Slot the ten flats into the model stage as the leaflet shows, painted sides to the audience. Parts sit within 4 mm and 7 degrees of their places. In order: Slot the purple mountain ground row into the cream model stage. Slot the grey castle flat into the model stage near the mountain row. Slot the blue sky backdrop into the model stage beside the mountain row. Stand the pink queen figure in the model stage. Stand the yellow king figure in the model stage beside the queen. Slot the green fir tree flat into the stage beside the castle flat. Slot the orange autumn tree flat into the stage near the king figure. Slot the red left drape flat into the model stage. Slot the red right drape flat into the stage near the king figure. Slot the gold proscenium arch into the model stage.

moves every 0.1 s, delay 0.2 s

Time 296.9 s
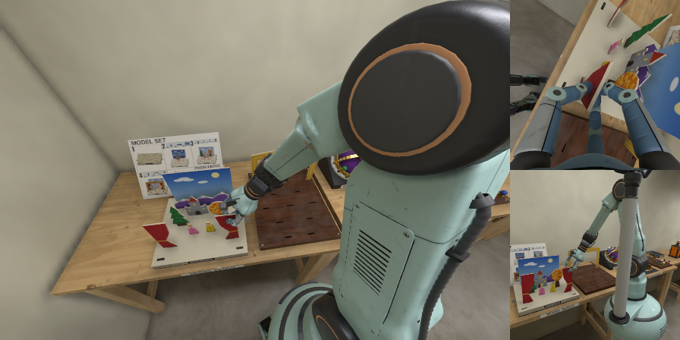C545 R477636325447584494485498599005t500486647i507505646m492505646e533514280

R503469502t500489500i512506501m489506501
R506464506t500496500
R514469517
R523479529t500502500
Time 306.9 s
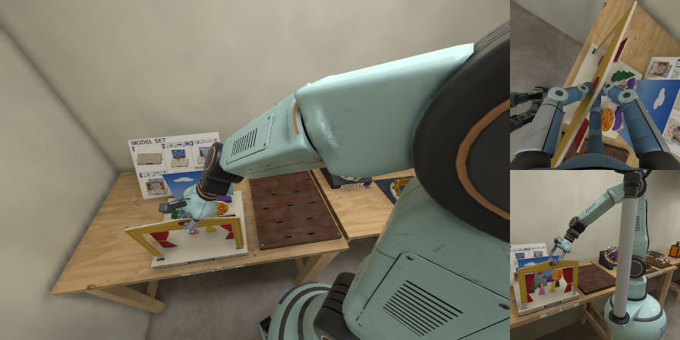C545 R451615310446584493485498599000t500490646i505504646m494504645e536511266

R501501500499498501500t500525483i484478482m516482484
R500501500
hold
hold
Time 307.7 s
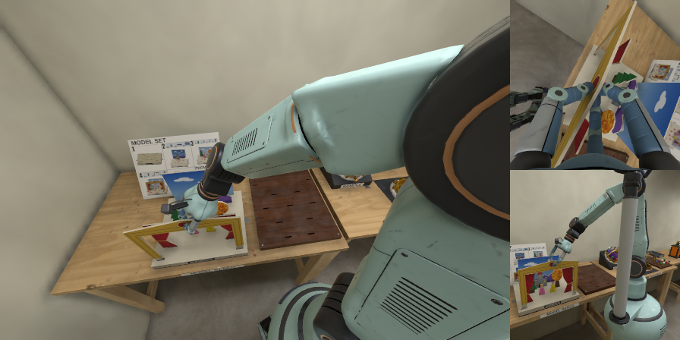C545 R451616310446584491482499598000t500489646i505504646m494504645e535511267

R500501501
R500503501
R501504501
R501504500
R500506500
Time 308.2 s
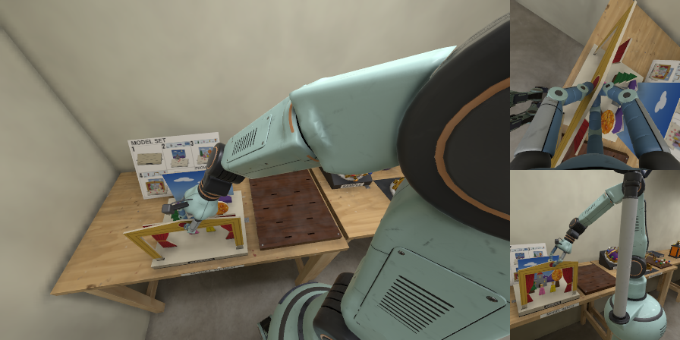C545 R451617310446584491482499598000t500489646i505504646m494504645e535511268

R500509500t500526483i486478484m515482485
R500511500
R499514499
R496514499t500524485i475484478m524486480
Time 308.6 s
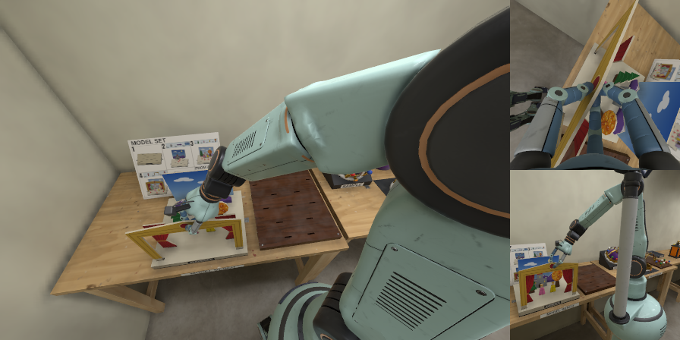C545 R451619310445583491482499598000t500490646i505504646m494504645e533512269

R494513500
hold
hold
Rt500521488
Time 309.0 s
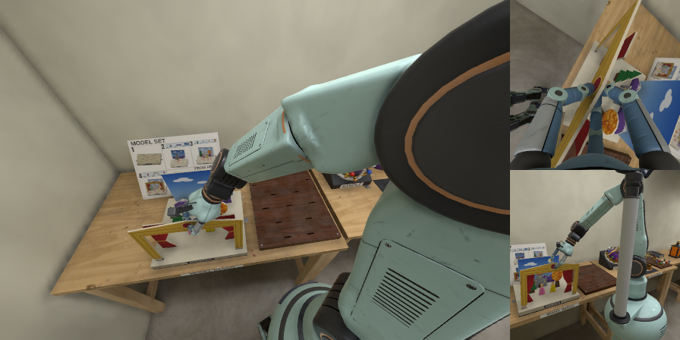C545 R452621311445583491482499598000t500491645i504506645m494506644e532512270

hold
R493509498
R493501498500500499500
R493493498t500522487
R494488499
R498487499
R501490500
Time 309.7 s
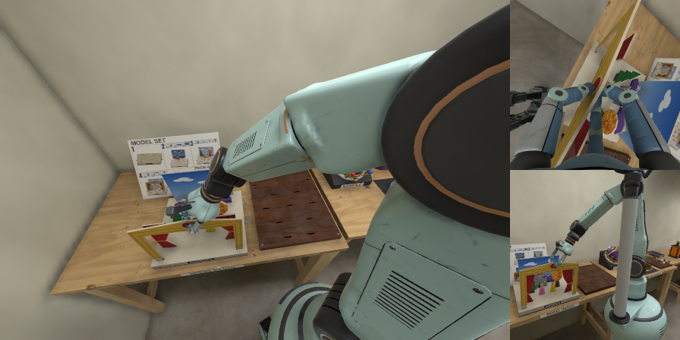C545 R451618310446584491482499598000t500491646i504506645m494506645e535511268

R501494500
R500497500
R499498500
R500499500
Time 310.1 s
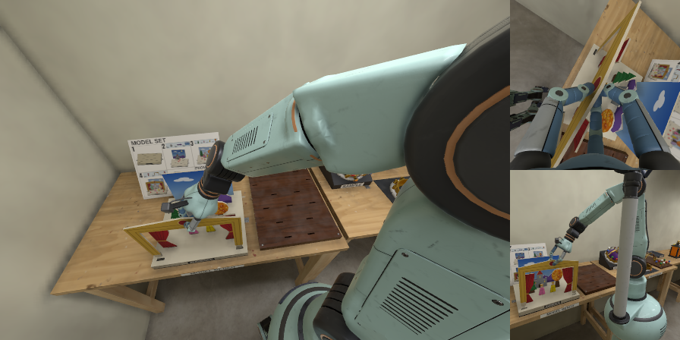C545 R451615310446584491482499598000t500491646i504506645m494506645e536511267

hold
hold
hold
R500502499
R500504498500499499500
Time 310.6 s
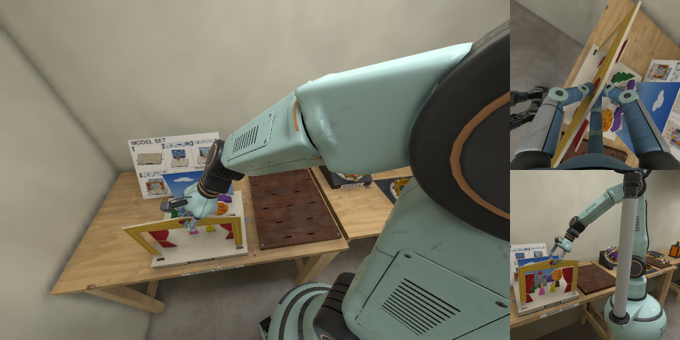C545 R451614310446584491482499598000t500491646i504506645m494506645e536511267

R499504498
R499503499500499499500
hold
hold
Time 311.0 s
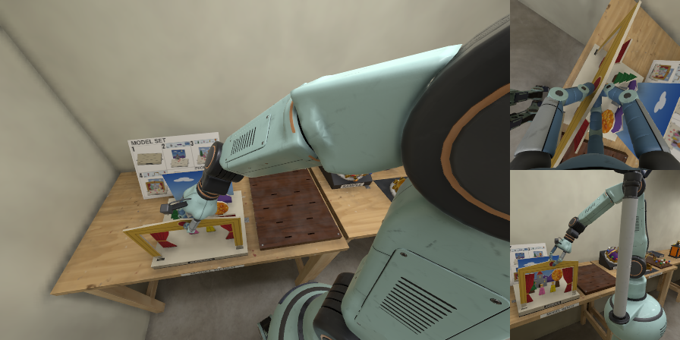C545 R451616309447584491481499598000t500491646i504506645m494506645e535511268

hold
hold
hold
R501502499
R501503498
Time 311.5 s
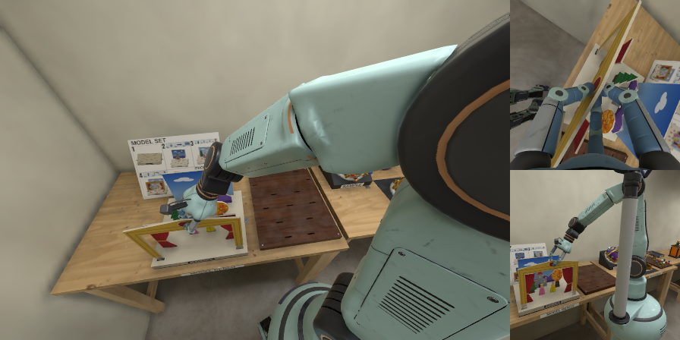C545 R451616309447584491481499598000t500491646i504506645m494506645e535511268

R501503499
R500504500
R500505500
R500505500
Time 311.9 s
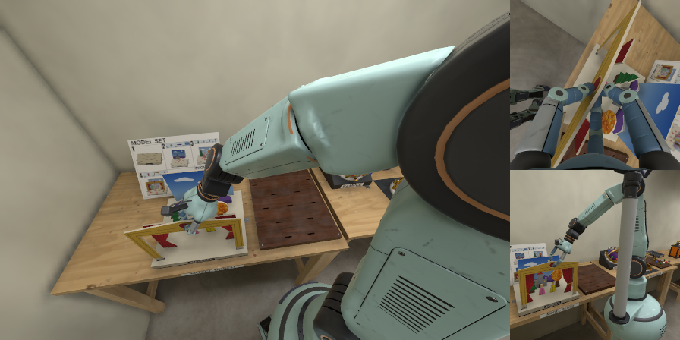C545 R451617309447584490481499598000t500491646i504506645m494506645e535511268

R500503500
R501502500
R501502500
hold
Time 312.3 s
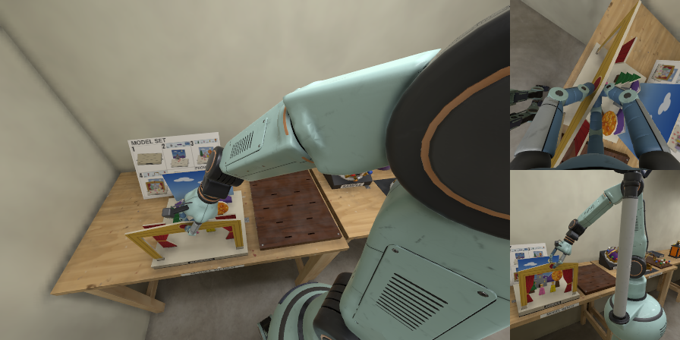C545 R451619309447584491481499598000t500491646i504506646m494506645e534511269

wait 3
R501503500
R501505500
R501509501499500499500
R499510501
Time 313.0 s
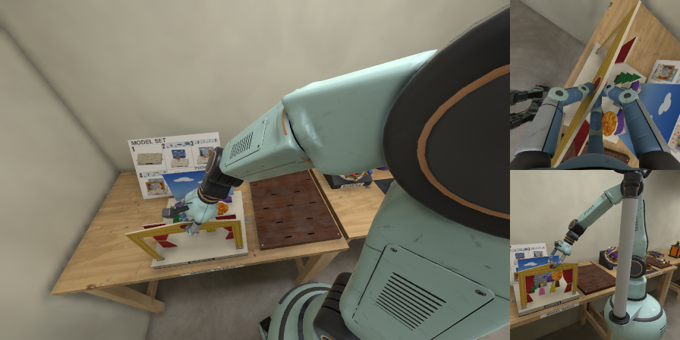C545 R451620309447584490481499598000t500491646i504506646m494506645e533512269

R499508502
R500505503
R500502502
hold
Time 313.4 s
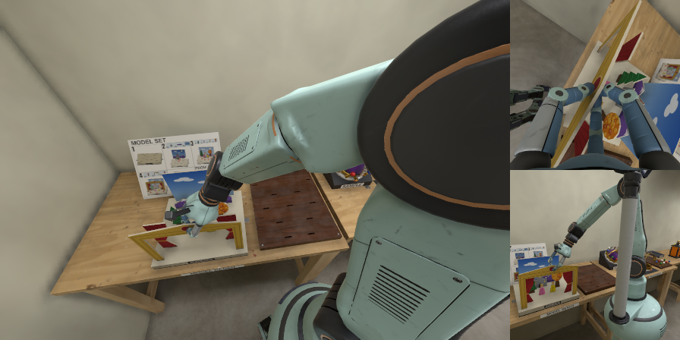C545 R451623310448585490481500598000t500491646i504506646m494506645e531512272

hold
Rt500512494i487490491m513491492
Rt500501500i499500500m501500500
Rt500498500i502501500m498501500
Rt500496499i503502499m497502499
Rt500494499i506502499m496501499
Rt500494500i507501500m495501501
